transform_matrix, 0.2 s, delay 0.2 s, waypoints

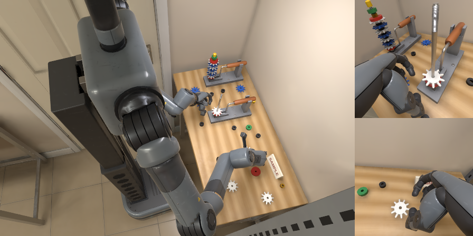R 501 -210 76, 7 45 -89, 89 -43 -15, 14, tips 17 25 107, 26 67 109, 6 44 75, -13 40 67. L 392 77 83, 27 -29 -92, -61 -79 7, 25, tips 18 -18 108, 26 -74 109, 6 -44 75, -13 -40 67. Base. Camera 72 -495 1129, 13 47 -87, 95 -30 -2
right matrix: 0.448 0.891 0.072 0.501 0.782 -0.429 0.453 -0.210 0.434 -0.146 -0.889 0.076; gripper: 0.014; thumb: 0.017 0.025 0.107; index: 0.026 0.067 0.109; middle: 0.006 0.044 0.075; ring: -0.013 0.040 0.067
left matrix: 0.743 -0.613 0.270 0.392 -0.544 -0.787 -0.292 0.077 0.391 0.070 -0.918 0.083; gripper: 0.025; thumb: 0.018 -0.018 0.108; index: 0.026 -0.074 0.109; middle: 0.006 -0.044 0.075; ring: -0.013 -0.040 0.067
base: 0.000 0.000 0.000

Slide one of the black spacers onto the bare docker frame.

right matrix: 0.448 0.891 0.073 0.501 0.782 -0.429 0.452 -0.210 0.434 -0.146 -0.889 0.076; thumb: 0.017 0.024 0.107; index: 0.026 0.068 0.109; middle: 0.006 0.044 0.074; ring: -0.013 0.040 0.066
left matrix: 0.729 -0.639 0.245 0.346 -0.553 -0.761 -0.340 0.048 0.404 0.112 -0.908 0.046; thumb: 0.018 -0.018 0.111; index: 0.026 -0.069 0.108; middle: 0.006 -0.044 0.073; ring: -0.013 -0.040 0.066
